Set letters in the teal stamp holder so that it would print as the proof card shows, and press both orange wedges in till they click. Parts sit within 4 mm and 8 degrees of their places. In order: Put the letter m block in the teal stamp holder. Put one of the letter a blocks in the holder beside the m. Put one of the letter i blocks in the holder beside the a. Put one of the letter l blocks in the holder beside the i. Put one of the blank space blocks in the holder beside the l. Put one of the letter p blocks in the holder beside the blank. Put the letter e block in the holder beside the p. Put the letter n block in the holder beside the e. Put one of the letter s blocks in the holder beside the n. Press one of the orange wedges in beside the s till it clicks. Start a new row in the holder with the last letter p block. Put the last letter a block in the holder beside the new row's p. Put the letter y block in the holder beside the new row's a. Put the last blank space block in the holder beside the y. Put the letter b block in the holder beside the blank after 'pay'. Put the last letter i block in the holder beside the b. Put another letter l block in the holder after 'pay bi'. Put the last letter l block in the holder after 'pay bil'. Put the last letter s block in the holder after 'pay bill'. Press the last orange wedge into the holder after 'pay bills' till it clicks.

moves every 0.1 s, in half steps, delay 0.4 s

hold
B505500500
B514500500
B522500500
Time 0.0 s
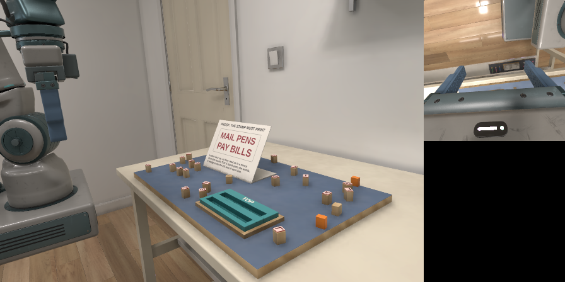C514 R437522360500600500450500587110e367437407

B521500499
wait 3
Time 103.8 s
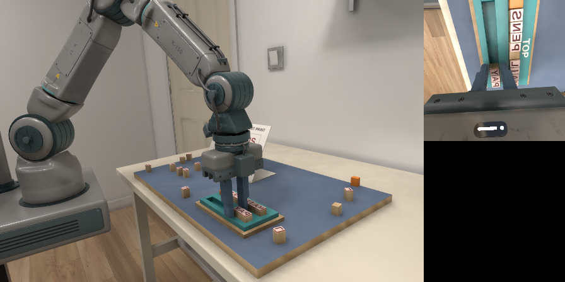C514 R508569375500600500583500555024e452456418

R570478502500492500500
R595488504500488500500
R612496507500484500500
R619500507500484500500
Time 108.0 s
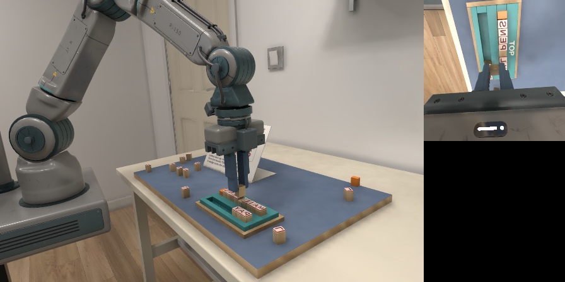C514 R508558380501600500583499556016e446452421

R500502500
hold
hold
R500502500
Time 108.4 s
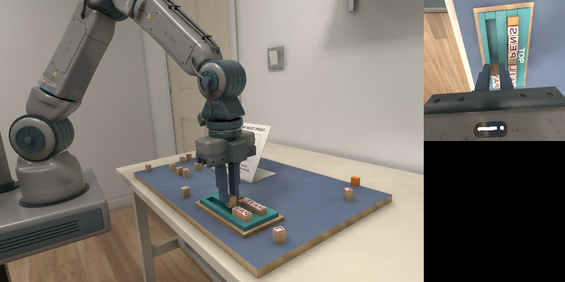C514 R505563380500600500583500555016e447452420

R500506498
R501510498
R501512498
R501512498
R501512498
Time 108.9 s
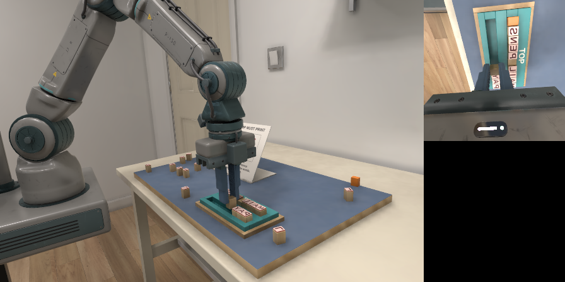C514 R505564380500600500583500555016e447452420

R503510497
R503510497
R501508498
R500506500
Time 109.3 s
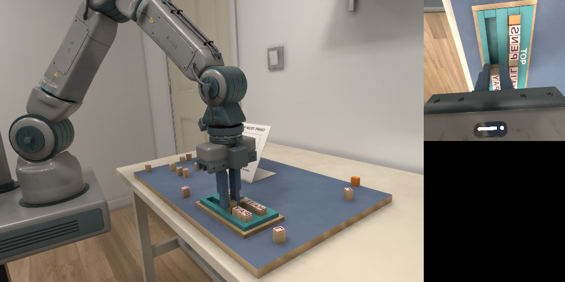C514 R505566379500600500583500555016e449454420

R500504500500500500510
R500502500500500500508
hold
hold
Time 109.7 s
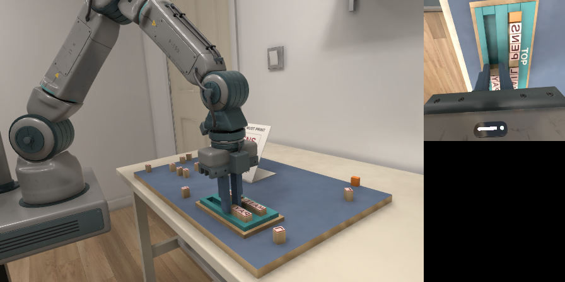C514 R506568379500600500583500555016e450455419

hold
hold
R500482500
R500460500500500500505
R499432502
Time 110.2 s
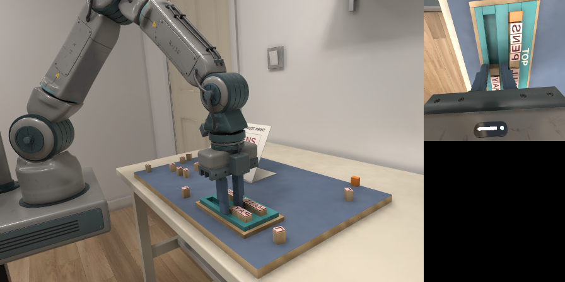C514 R506569379500600501583500555024e450455419

R500412508
R504400526498498500500
R507402548500496500500
R510424578500494500500
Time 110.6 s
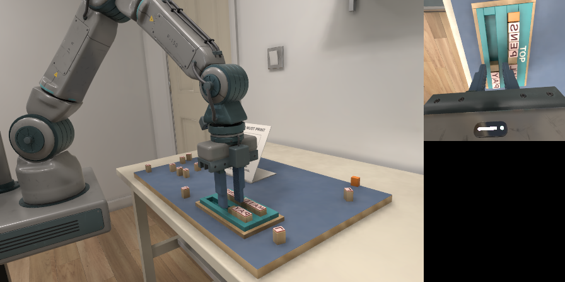C514 R506563379500600500583500555029e448453420

R512450598500494500500
R515472616500492500500
R516484623500492502500
R517488625500490502500
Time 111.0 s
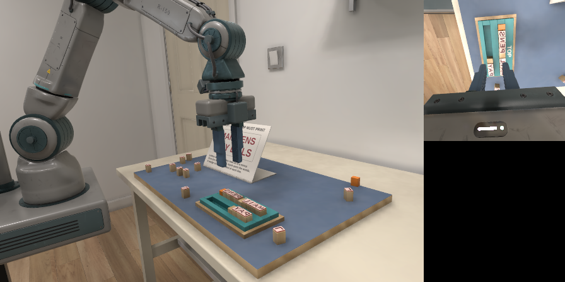C514 R507544386500600500582500557029e438447423

R517490625500490500500
R514490624500492500500
R514490624500492500500
R517490625502490500500
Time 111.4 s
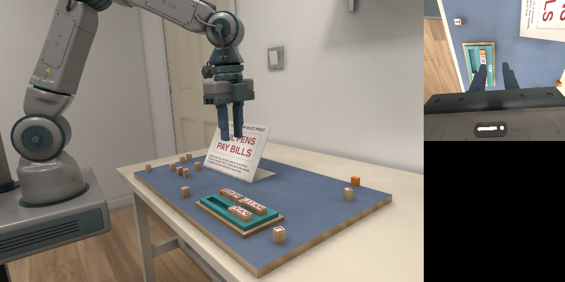C514 R510538409500600500579500561029e432444430

R517490625502490500500
R516488623500492500500
R516490623500492500500
R516490623502490500500
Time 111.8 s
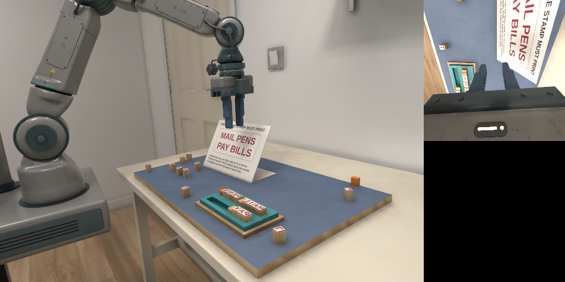C514 R513536435500600499575500566029e431445437

R516490623502490500500
R516498622500492500500
R515510616500492500500
R512536596500494500500
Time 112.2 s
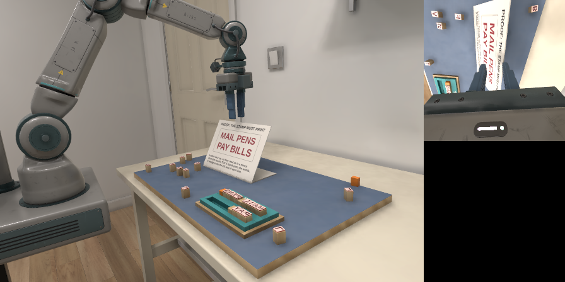C514 R517534461500600500571500571029e434448446

R510560571502496500500
R507588546502496500500
R503602524
R502598508
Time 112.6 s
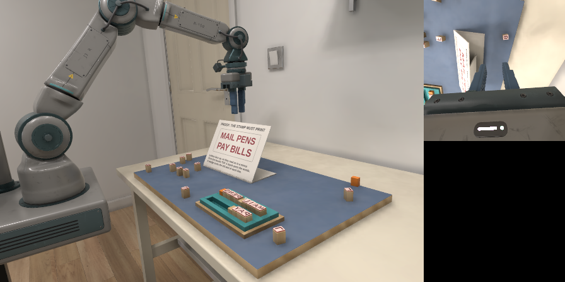C514 R520534485500600499566500575029e438455456

R500580502
R500558498
R500538498
R500518500
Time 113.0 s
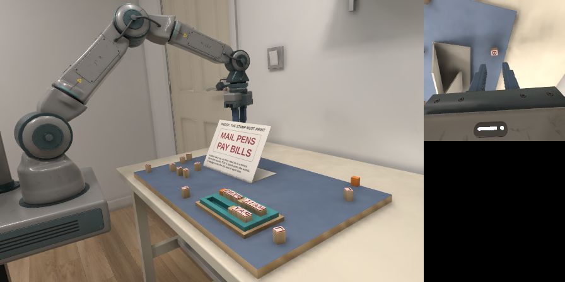C514 R522553494500600500564500576029e444462464

R500506500
hold
hold
R500514498
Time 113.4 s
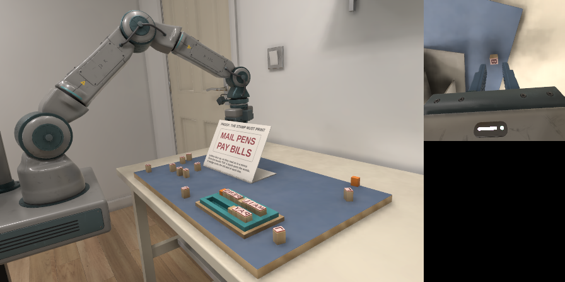C514 R522563494500600500564500576029e447466466

R500526498
R500530500
R502522500
R500512500
R500506500500500500471
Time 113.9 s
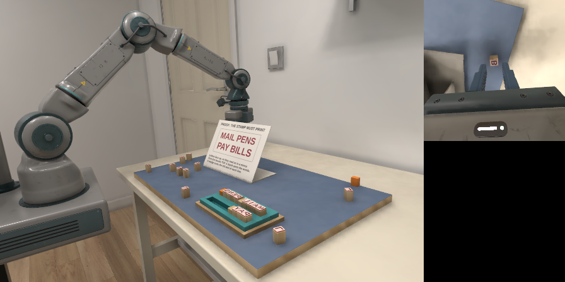C514 R521566494500600500564500576029e447467466

hold
hold
hold
R500498500
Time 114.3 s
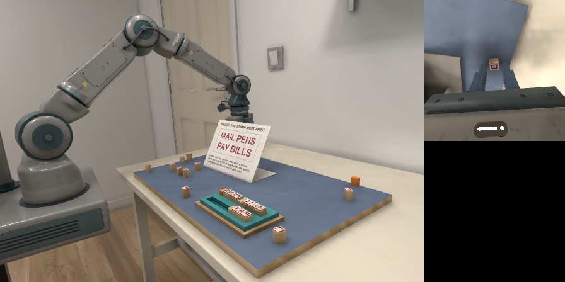C514 R522570494500600500564500576029e449469467

R500484500
R500464498500498500500
R502442491500494500500
R505426478500486500500
R512414456500472500500
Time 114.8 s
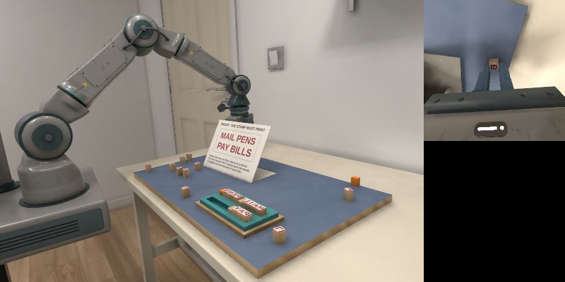C514 R522569494500600500564500577016e449469467

R516410437500458500500
R521414423500448500500
R522420417500442500500
R518428412500438500500
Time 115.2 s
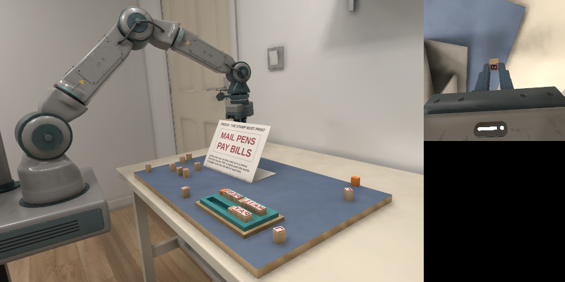C514 R522557491500600500559500581016e446464464

R513436407500436500500
R506450402500432500500
R499466400498428500500
R491484397500424500500
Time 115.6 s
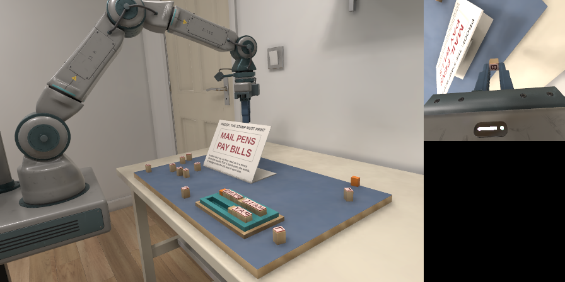C514 R526539475500600500524500597016e445457452

R482498397500424498500
R476512399500424498500
R471522402498424500500
R470530404498426500500
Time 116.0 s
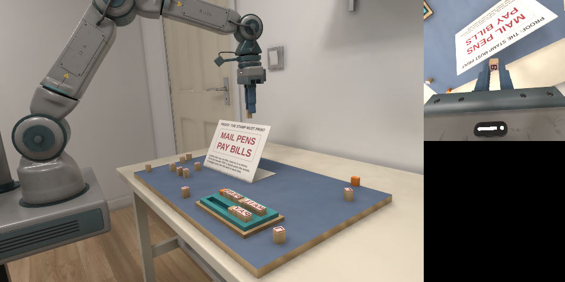C514 R527530455500600500475500597016e443452440

R467534403500428500500
R465536403500428500500
R465536403500426498500
R466538405500426498500
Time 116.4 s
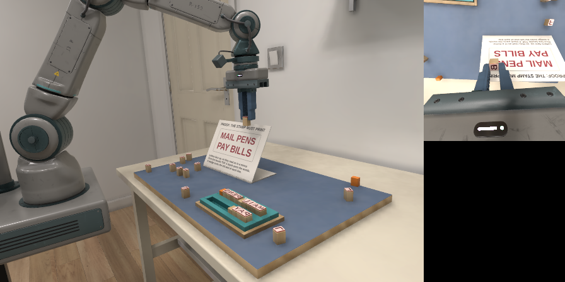C514 R522533434500600500428500570016e439447430

R466538405500426500500
R466538405500426500500
R466538405500428500500
R467542409500432498500
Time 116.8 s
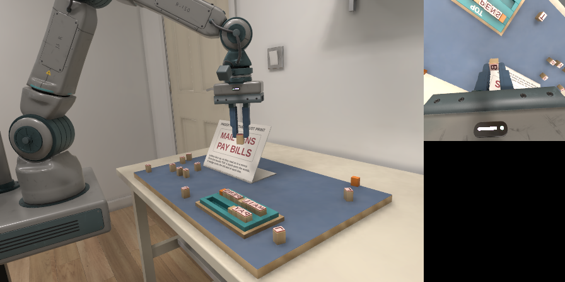C514 R514541414500600500403500525016e435445421

R471550418498438499500
R480556439498452499500
R487556460500468500500e522514479
R494546481500484500500
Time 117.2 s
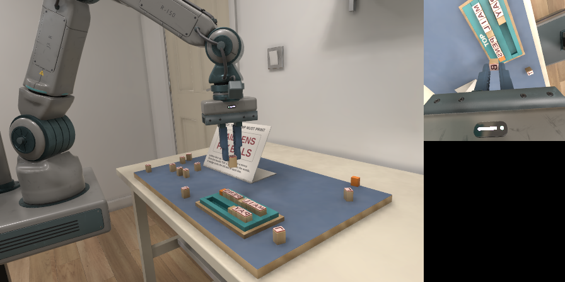C514 R507549395500600501404500474016e434445412

R499532494
R500518500
R500508500
hold
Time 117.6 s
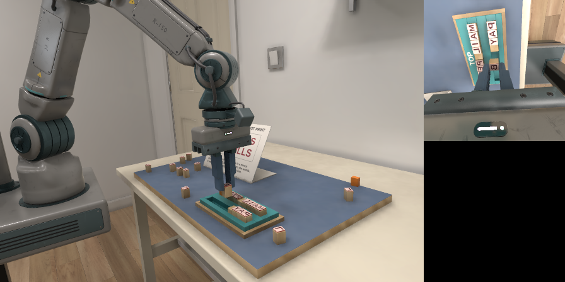C514 R503560383500600501416500446016e436447405

hold
hold
R500502500
R501506498
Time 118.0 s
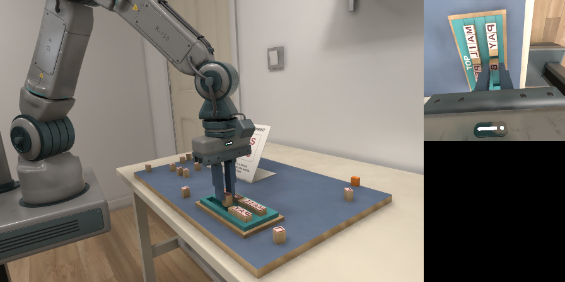C514 R503564383500600500417500445016e438449404

R503510497
R503510497
R501510498
R501510498
R501512498
R503510497
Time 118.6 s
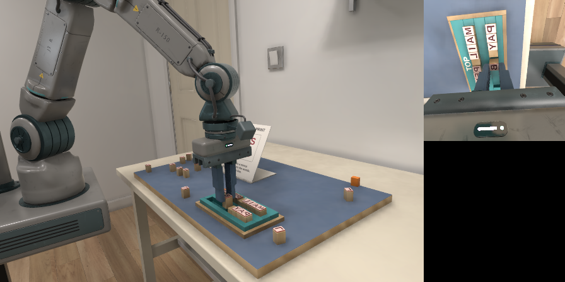C514 R503565383500600500417500445016e439449404

R501508498
R500506500
R500504500500500500510
R500502500500500500508
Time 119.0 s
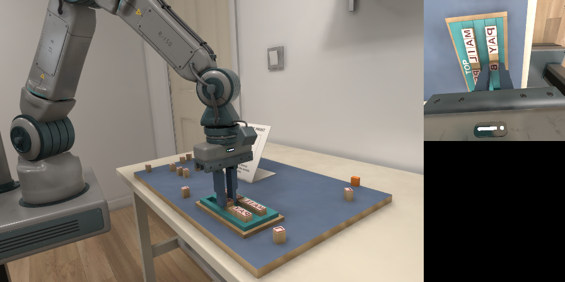C514 R504567382500600500417500445016e441450403

hold
hold
hold
hold
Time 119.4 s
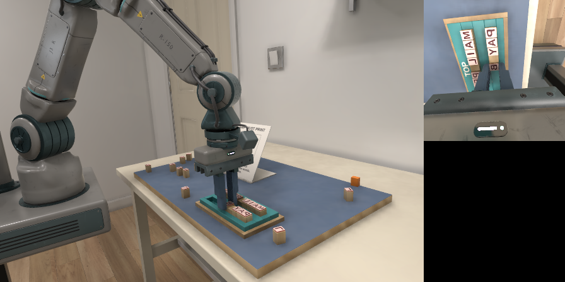C514 R504568382500600500417500445024e442451403

R500484500
R499468504500500500505
R493462522500504500500
R486468546500510500500
R477478579500518500500
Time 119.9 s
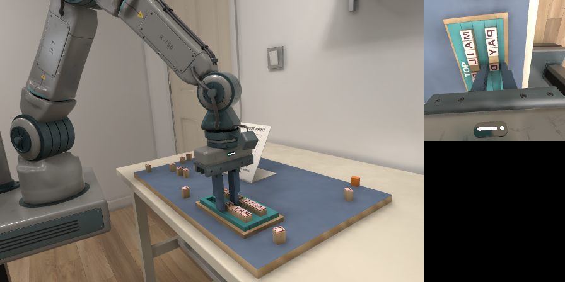C514 R504568382500600500417500445024e442451403

R469486606500524500500
R465494621500528502500
R463498626500528502500
R463500626500528502500
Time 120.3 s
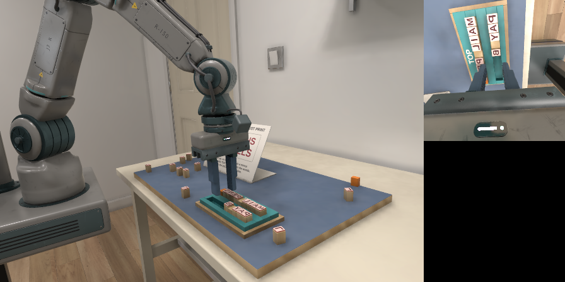C514 R502561388500600500414500449029e437447406

R463500626500528500500
R463500626500530500500
R463500626500530500500
R464498627502528501500
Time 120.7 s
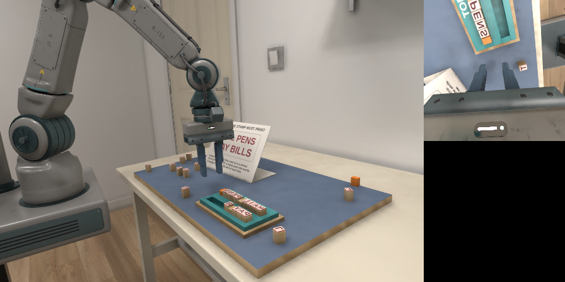C514 R495560413500600500406500467029e430443416

R462498626502528501500
R462500626500530502500
R463500626500530500500
R465500623500528500500
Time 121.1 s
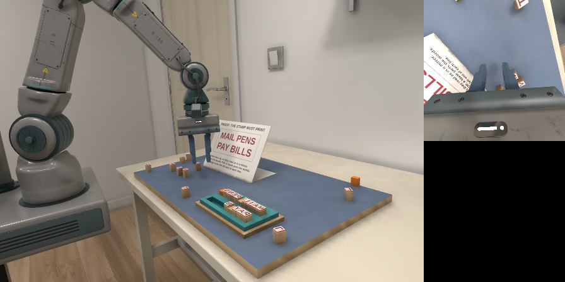C514 R488560439500600499401500487029e425441426

R466502617502526500500
R469506604502524501500
R476510584502520501500
R484516555500512500500
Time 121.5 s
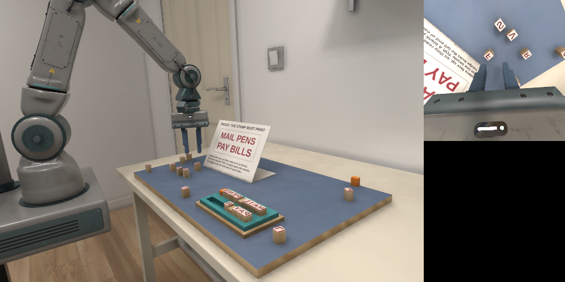C514 R480560465500600499400500508029e423441434

R493520530500506500500
R496514511
hold
hold
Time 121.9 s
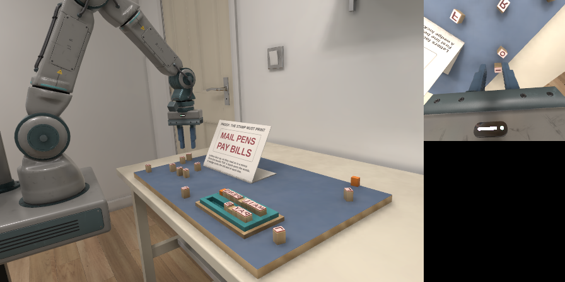C514 R475561485500600500403500523029e424443443

hold
R502516500500502500500
R502528501500504500500
R500530502
